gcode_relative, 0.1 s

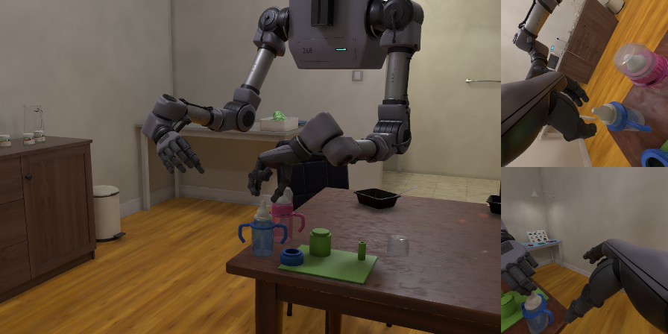R 559 -88 233, -17 72 -68, 76 53 37, 96, tips 15 -12 123, 26 105 124, 5 106 125, -16 106 122, -40 102 103. L 468 70 165, 41 -12 -90, 1 99 -12, 44, tips 15 -18 124, 23 -77 125, 5 -76 125, -11 -40 66, -27 -37 59. Base. Camera 1422 814 475, -75 -63 -19, -64 77 0

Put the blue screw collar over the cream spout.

T2 G91 G1 X0.5 Y5.7 Z3.1 A-0.5 B2.0 C3.7 S58.4
T2 M100 (thumb) 0.0 3.3 0.0
T2 M100 (index) 1.0 -3.1 0.8
T2 M100 (middle) 0.0 -3.4 0.0
